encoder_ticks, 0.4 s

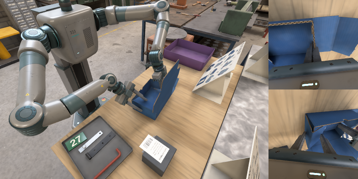R joints 72 41 -90 124 36 -61 100, 622 -69 68, 58 39 -72, -4 89 45, 60. L joints 101 28 -124 105 69 -57 89, 662 155 24, 33 2 -94, -7 100 0, 2. Torso joints 717. Base. Camera 866 -519 694, -40 59 -70, 83 55 -1
2873,2518,1025,3458,2456,1351,3182,60,3198,2371,633,3245,2837,1398,3065,2,717,0,0,2048

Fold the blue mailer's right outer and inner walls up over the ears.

2917,2450,986,3446,2475,1211,3158,51,3192,2369,631,3237,2848,1402,3052,0,717,0,0,2048
